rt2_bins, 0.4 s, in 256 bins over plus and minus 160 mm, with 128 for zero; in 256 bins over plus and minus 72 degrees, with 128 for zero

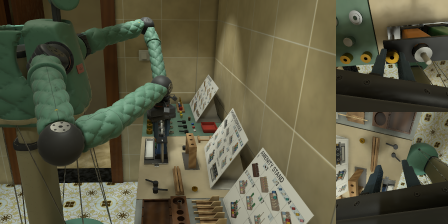R 541 -323 311, 0 0 -100, -90 -43 0, 41. L 551 248 155, 0 1 -100, -31 -95 0, 24. Base. Camera 516 -1446 835, 4 93 -35, 100 -4 1

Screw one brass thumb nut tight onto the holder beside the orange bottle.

0 128 128 128 128 128 128 160 128 128 128 128 128 65 255 128 128 128
